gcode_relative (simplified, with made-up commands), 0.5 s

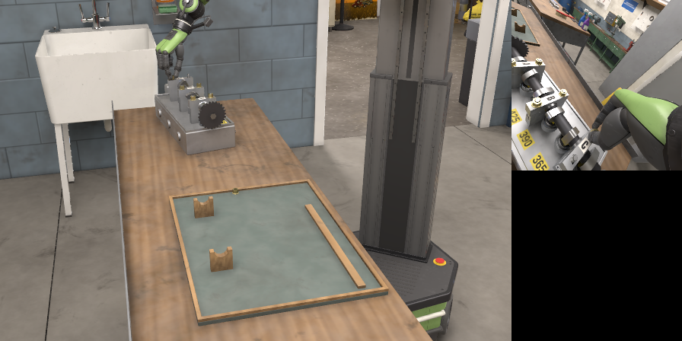R 373 -663 1018, 1 1 -100, 93 -37 1, 0, tips 17 37 124, 17 58 126, 7 45 70, -10 42 62. Base. Camera 1962 347 1562, -82 -37 -43, -41 91 -1

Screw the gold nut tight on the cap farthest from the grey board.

G91 G1 X0.0 Y0.0 Z0.0 A0.0 B0.0 C0.0 S7.4
M100 (thumb) -10.0 -12.2 1.8
M100 (index) 4.8 11.7 1.6
